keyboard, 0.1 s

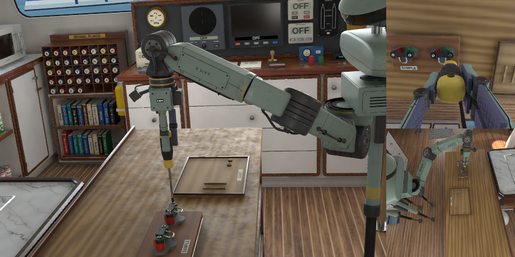R -97 441 1237, 0 100 0, 14 0 99, 31. Base. Camera 685, -2 31 95, 100 7 0

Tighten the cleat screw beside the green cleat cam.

> e12 x31
